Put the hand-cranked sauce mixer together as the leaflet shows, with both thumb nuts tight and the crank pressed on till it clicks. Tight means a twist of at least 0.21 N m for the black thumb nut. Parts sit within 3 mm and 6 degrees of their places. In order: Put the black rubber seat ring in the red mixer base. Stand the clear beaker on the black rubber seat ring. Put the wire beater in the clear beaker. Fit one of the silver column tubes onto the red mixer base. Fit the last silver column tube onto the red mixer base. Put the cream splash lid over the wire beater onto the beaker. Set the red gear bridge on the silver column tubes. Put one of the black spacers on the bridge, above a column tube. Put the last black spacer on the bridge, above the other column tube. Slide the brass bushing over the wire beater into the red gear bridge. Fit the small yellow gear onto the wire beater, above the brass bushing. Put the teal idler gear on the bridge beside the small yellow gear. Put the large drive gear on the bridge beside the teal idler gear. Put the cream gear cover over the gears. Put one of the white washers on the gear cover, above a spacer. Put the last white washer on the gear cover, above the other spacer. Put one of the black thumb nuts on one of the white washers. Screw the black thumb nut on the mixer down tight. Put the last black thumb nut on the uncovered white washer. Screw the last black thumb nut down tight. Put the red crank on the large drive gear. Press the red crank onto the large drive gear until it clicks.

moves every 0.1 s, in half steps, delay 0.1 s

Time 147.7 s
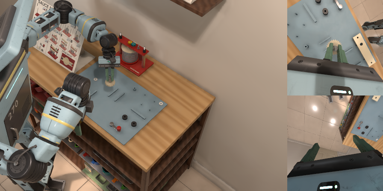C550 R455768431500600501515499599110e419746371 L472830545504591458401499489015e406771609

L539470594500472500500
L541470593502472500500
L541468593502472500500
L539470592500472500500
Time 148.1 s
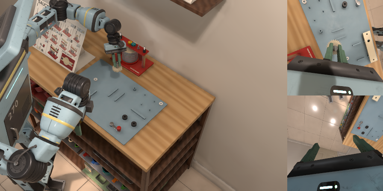C550 R455768431500600501515499599110e419746371 L481823565512591460405499468015e401769611

L539468594500472500500
L539468594502472500500e504486499
L541468593502470500500
L541470593500468500500
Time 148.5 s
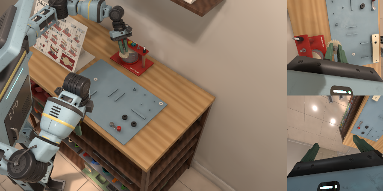C550 R455768431499600501515499599110e420747371 L491815589521591465416499446015e402766611

L541474595500468498500
L539486592502468500500
L533500576502470500500
L524514555502476500500
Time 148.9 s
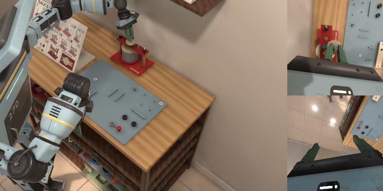C550 R455768431500600501515499599110e420747371 L498812606529591470429499429015e406766609

L514518532502484500500
L508514515500492500500
L503508506
hold
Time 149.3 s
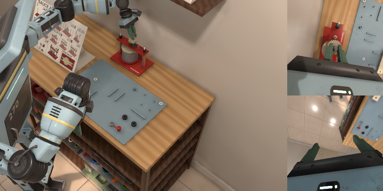C550 R455768431500600501515499599110e420747371 L501815613531591473437499422015e409767608

hold
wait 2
L515502488
L529504476
L534506471502500500500
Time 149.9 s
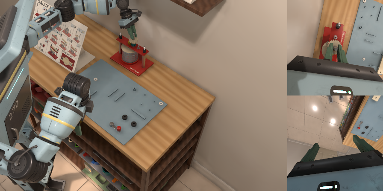C550 R455768431500600501515499599110e420747371 L503815611531591473437499423015e412767606

L531506476
L522508483
L511510492500500498500
L504510497
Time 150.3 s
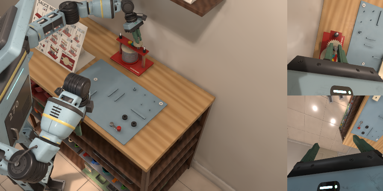C550 R455768431499600501515499599110e420747371 L509817607531591474437500422015e416768603

L500508498
L500508500
L500508500
L500506500
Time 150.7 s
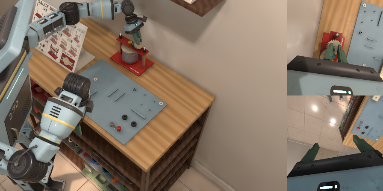C550 R455768431500600501515499599110e420747371 L509819606532591474437500422015e416769603

L500502500
hold
hold
L500510500
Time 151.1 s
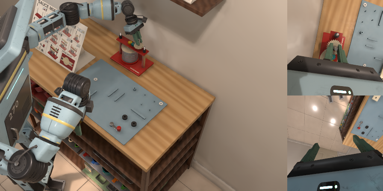C550 R455768431500600501515499599110e420747371 L509820606532591474437500422015e416769603

L500520500
L500518500
L500510500
L500504500
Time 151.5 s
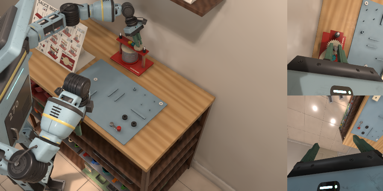C550 R455768431499600501515499599110e420747371 L509823606532591474437500423015e416770602

hold
hold
L500502500500500500517
hold
hold
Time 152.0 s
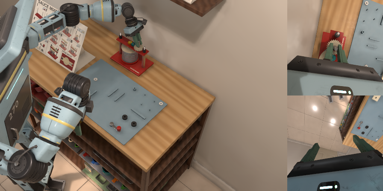C550 R455768431500600501515499599110e420747371 L509823606532591474437500423019e416770602

hold
hold
hold
L500480500
L500460500e500478500
